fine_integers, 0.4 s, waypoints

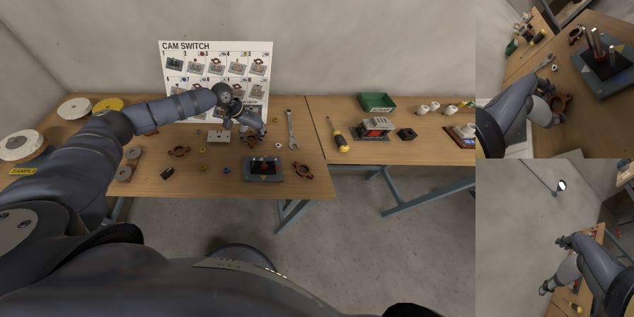R 357 -444 1327, 90 43 -4, 43 -90 0, 96, tips 15 -12 123, 21 106 124, 4 106 125, -13 107 122, -28 104 102. L 565 70 875, 1 0 -100, -26 97 0, 44, tips 15 -16 124, 21 -75 125, 4 -75 126, -13 -71 122, -27 -71 110. Head 14 56. Camera 119 17 1394, 54 13 -83, 24 -97 0
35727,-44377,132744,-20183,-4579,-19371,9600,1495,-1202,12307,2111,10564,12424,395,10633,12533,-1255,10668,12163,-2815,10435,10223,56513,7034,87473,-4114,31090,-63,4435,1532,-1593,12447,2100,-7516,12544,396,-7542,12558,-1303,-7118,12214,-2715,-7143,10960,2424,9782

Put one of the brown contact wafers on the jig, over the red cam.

35744,-44395,132737,-20188,-4577,-19367,9600,1492,-1201,12307,2112,10562,12425,393,10631,12533,-1256,10666,12164,-2816,10434,10224,56335,6975,90427,-2664,31293,1,2967,1529,-2948,12243,2116,-6924,12447,452,-6802,12414,-1282,-6911,12188,-2701,-7127,10958,2401,9776
